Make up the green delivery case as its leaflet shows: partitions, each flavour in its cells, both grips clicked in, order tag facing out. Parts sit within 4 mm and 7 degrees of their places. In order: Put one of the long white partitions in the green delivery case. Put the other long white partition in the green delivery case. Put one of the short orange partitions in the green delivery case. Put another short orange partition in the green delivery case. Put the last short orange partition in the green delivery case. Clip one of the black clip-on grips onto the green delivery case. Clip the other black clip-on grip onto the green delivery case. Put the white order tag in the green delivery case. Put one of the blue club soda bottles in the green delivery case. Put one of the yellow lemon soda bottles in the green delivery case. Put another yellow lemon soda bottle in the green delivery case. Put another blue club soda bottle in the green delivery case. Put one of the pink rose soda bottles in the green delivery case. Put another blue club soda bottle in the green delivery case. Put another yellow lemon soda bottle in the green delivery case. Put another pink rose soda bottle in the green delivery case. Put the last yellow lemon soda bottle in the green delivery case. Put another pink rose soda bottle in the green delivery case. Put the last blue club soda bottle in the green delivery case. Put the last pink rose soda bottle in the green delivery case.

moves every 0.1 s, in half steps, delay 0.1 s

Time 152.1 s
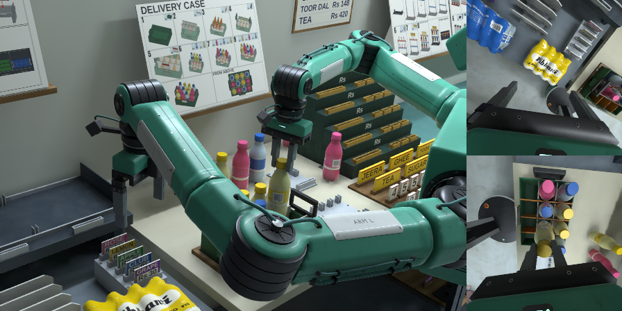C526 R542668583499600500416499554029e599613657 L468653498500600501547499588110e520622423

hold
hold
R505496503
R505496505
hold
hold
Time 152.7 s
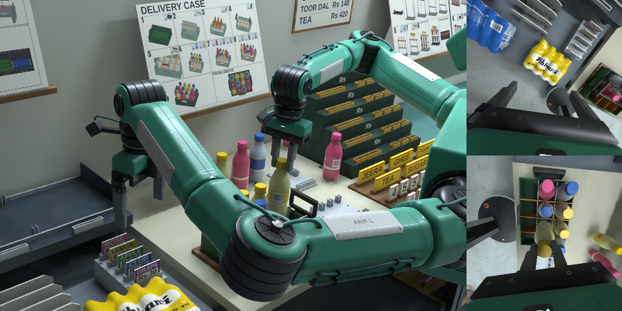C526 R542668584499600500416499554029e599613658 L468653498500600501547499588110e520622423

hold
R502508500
R502520498498500498500
R502528500e496514501
R502530500e496512501
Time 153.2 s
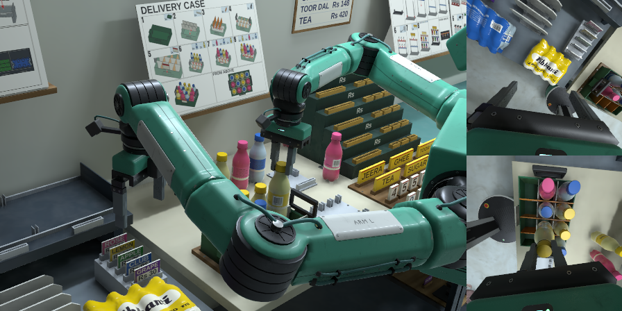C526 R542672584500600499416500554029e599615658 L468653498500600501547499588110e520622423

R504536499e496518503
R504542499
R502548502
R502550502
R504548501
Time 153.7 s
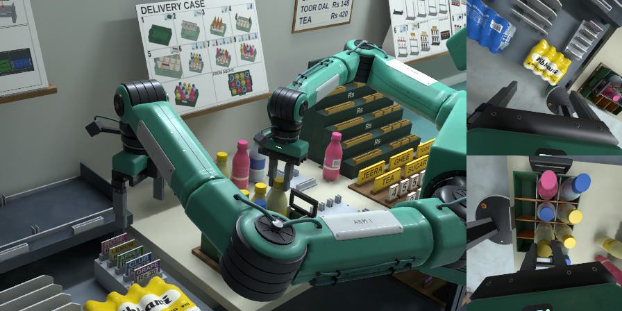C526 R541685584500600499416500554029e597622658 L468653498500600501547499588110e520622423

R504540499
R504530499
R502518500
R502508502
R502500502
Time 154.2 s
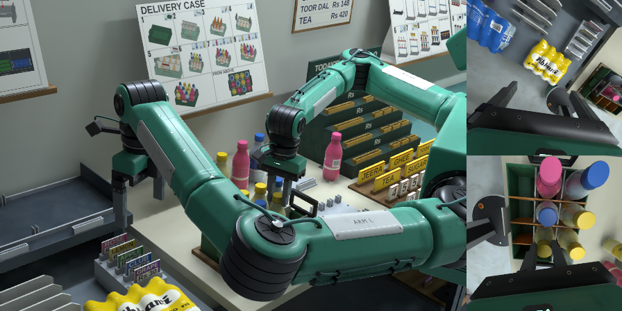C526 R541693584500600499416500554029e597626658 L468653498500600501547499588110e520622423

hold
hold
R502500502500500500517
hold
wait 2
R504486499
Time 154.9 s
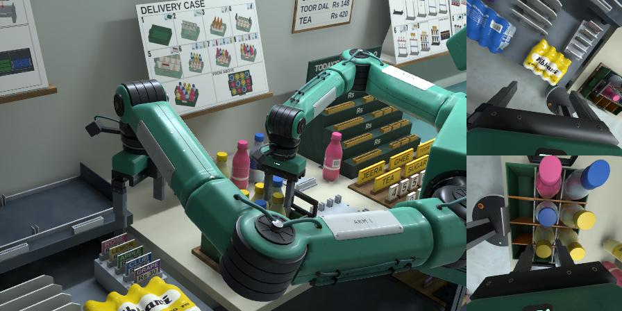C526 R541693584500600499416500554046e597626658 L468653498500600501547499588110e520622423

R504466499e502478498
R505456505500500500508
R510458515
R519470533
R531484558
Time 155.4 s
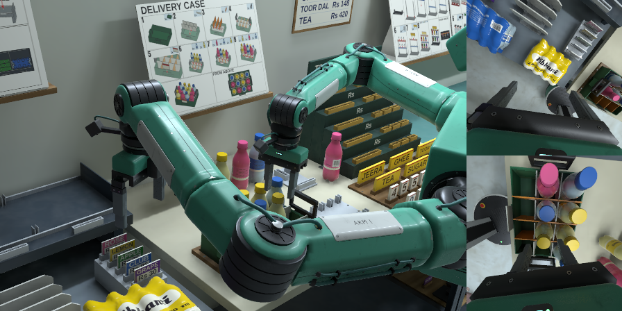C526 R543685586500600499416500554054e601621661 L468653497500600501547499588110e520622423

R540494579
R548498592e581500554
R551500597
R552498599
R552498599
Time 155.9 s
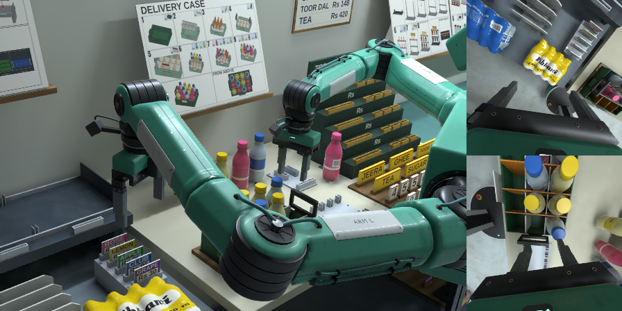C526 R555683611499600499416500554054e623623675 L468653498500600501547499588110e520622423

R552496599
R553498597e598508532
R554498599e599506525
R552496599e594508518
R549496598502500500500e589510513
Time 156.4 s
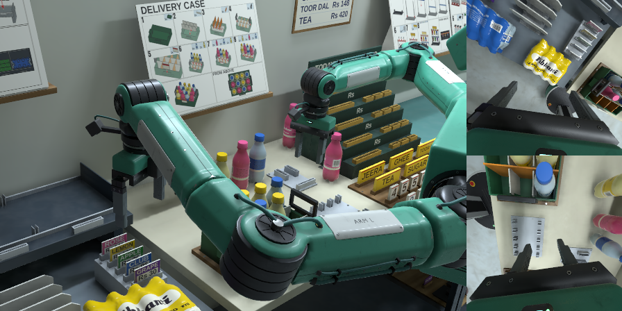C526 R569683638500600499416500554054e651625683 L468653498500600501547499588110e520622423

R549498598
R549498598
R552498599
R551498597
R551498597
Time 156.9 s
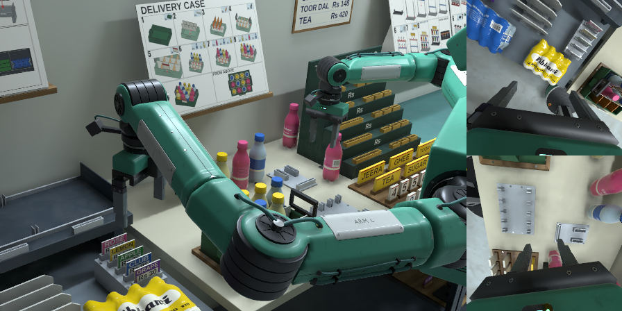C526 R581683662500600499416500554054e674630684 L468653498500600501547499588110e520622423

R549496598e562506493
R549496594
R543496584
R534504566
R522514541
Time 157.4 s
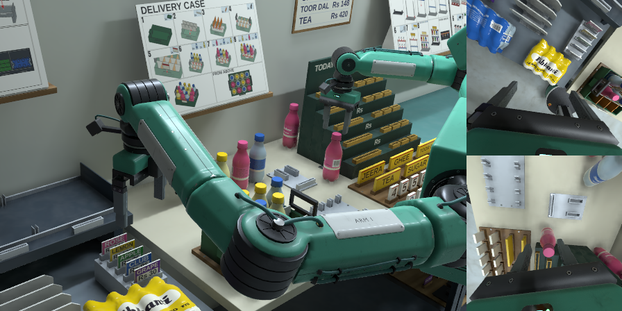C526 R594683686500600499416500554054e687632681 L468653498500600501547499588110e520622423

R513514520
R505506507
hold
hold
hold
hold
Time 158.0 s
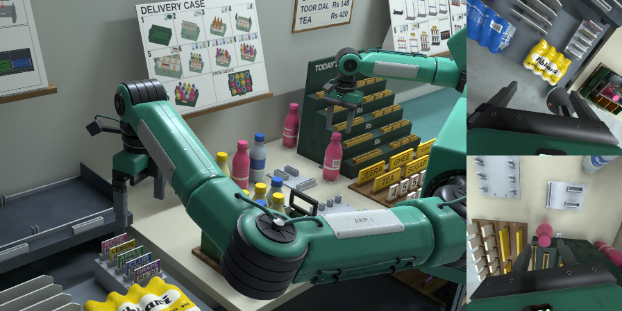C526 R596685690500600500416500554054e689633681 L468653498500600501547499588110e520622423

R501498496
hold
R499498496
hold
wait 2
R502516500
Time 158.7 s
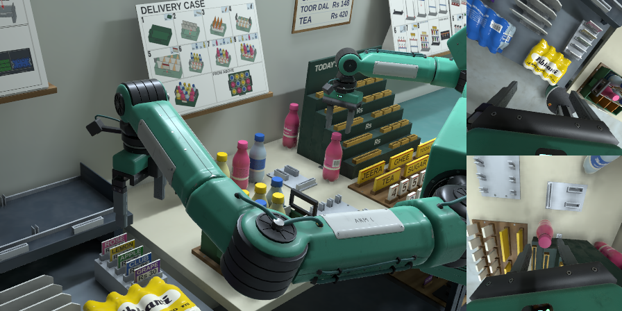C526 R596685690500600500416500554054e689633681 L468653498500600501547499588110e520622423

R502534500
R502540500
R500534498500500502460
R502522498500500502460
R502508498500500500460
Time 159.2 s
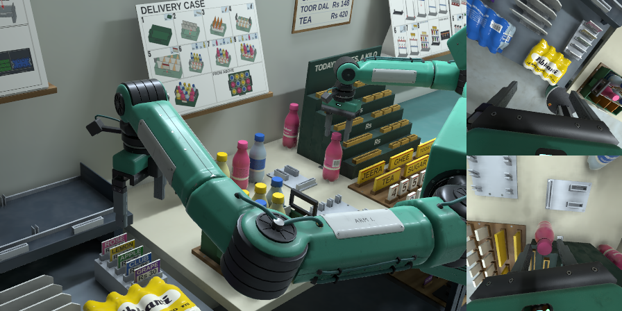C526 R596694690500600500416500554031e689634681 L468653498500600501547499588110e520622423

hold
hold
hold
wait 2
R501482496500500500500
R498460490
